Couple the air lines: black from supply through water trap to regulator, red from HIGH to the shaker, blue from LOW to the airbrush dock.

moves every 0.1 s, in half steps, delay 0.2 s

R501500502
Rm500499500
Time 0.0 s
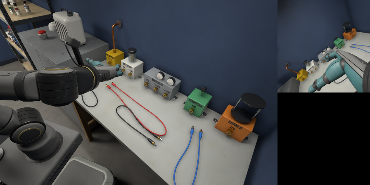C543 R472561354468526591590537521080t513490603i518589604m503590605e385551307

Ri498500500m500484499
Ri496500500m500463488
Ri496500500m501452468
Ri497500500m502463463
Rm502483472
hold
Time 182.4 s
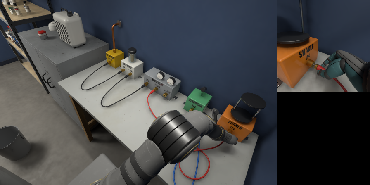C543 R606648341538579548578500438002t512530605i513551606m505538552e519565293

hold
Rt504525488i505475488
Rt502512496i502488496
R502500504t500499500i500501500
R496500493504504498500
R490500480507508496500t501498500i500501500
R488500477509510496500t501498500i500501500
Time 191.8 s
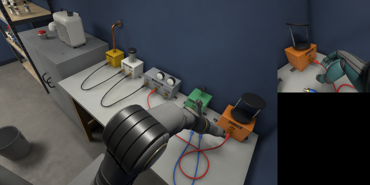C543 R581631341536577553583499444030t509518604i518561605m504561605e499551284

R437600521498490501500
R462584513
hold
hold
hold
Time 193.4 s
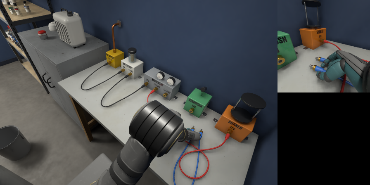C543 R570656351530572562590501456005t513526603i514552604m505536562e509558293

Rt499494501i499507501
Rt498495501m500499500
Ri499507501
Rt498504501i499499501
Rt499505500
Rt499506500i500496500
Rt499507500i500494500
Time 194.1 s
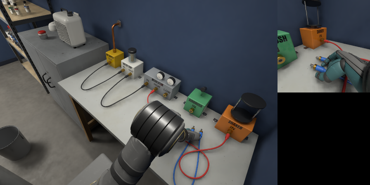C543 R570656351530572563590501456013t514521605i513557605m505536563e510559294

Rt499506500i500494500
Rt499506500i500494500
Rt499507499i500492499
Rt499506498i500492498
Rt500514495i502484494m500500498
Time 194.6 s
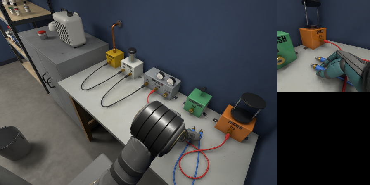C543 R571656351531572563590500456004t514528605i513553606m505536563e510559294

Rt502521491i504477490m500500497
R499502503t502522490i504476489
R499494503t502523490m500500497
R499480503m500500497
R500462500t501519492i502479491
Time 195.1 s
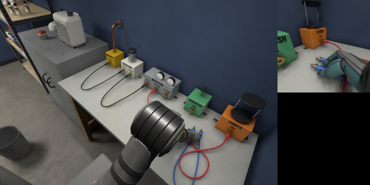C543 R571656351531572563590500456001t513530605i513551606m505536560e510559294

R500448500t501513496i501485495m500500497
R500440500t502511497i499488496
R500448500t504511497i495488496m500500497
R502466499t505512496
Ri500488496m500500498
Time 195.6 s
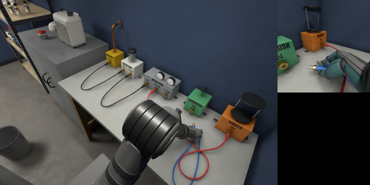C543 R570649351530572562590501456001t511530605i516551606m506536556e505556291

hold
R502498499t502514495i502486495m500501499
Rt502516494i503483494
R496500504t502519492i504480492m500501499
R470500529497500499500t502521491i504479491
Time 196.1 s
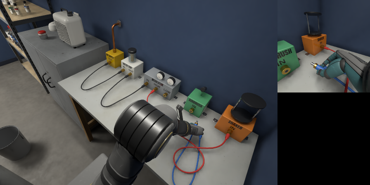C543 R570645351530572562590501456002t514529605i513551606m506537554e503554289

R440500559t502523490i502476489
R416500582496500500500t503522491
R406500594496502500500t505522491i502476489
R403500596494504501500t505519492i501479491
R403498596494504501500t505513496i500486495
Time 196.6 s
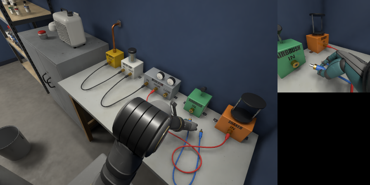C543 R563645358530573562590500456001t512530604i515551606m506538553e501554292

R403500596494506501500t505511497i499487496
R403502596496506500500i497487495e500538563
R403508596496508500500i500488495
R408512593496510500500t503512496i501488496
R431518586
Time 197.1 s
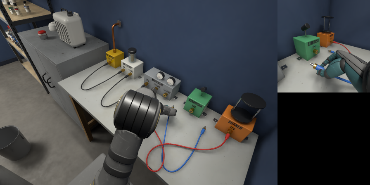C543 R543645377532575557588498453002t515529605i514551606m506538553e500559303

R460520576498506501500
R485516550
hold
R502502508500500500500
Rt501511496
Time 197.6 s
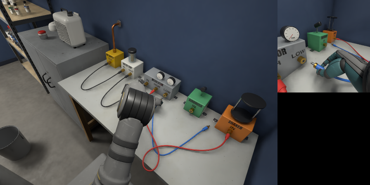C543 R530648394535577554586497449002t516530605i513552606m506538553e499570317

hold
hold
hold
hold
R509500509t500511497i502487496
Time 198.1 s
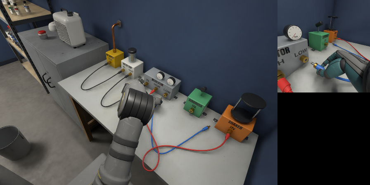C543 R530649395535577554586497449002t515530605i513552606m506538553e499571318

R517500516500498500500
R520502521
R518500518
R513500512
hold
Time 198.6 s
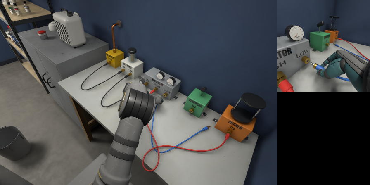C543 R532649397535577554586497449002t514529605i513551606m506538553e499573318

hold
hold
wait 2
R504498503501506502500
R507498505503510501500
R508498507
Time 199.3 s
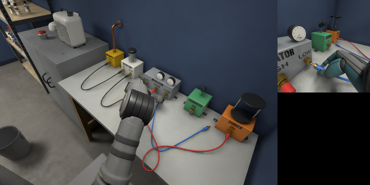C543 R534649399535577554586497449002t514529605i513551606m506538553e500574319

R508498507503506501500
R509500504
R508502503
R506504499
R506504499
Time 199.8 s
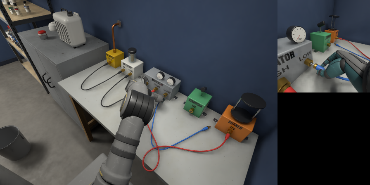C543 R535649400537576553584498445002t514529605i513551606m506538553e500576320

R505504497
R505504497
R503500501497504504500
R499494503496510506500
R498490505495514507500
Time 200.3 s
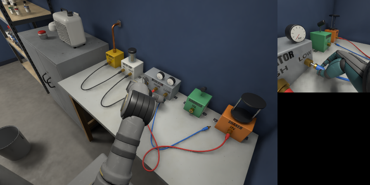C543 R536650400537576553584498445002t513529605i513551606m506538553e500576321

R496488506495516507500
R497490508493514508500
R497490508495514507500
R500492504496510506500t502513496i502486495
Rt503515495i503484494
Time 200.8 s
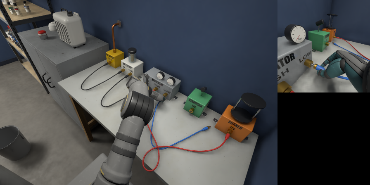C543 R535648401538580548579499439002t513529605i513551606m506538553e500579323

Rt503517494i503482493
Rt503519493i504480492
Rt503521491i504478491
Rt503523490i503476489
R502500504
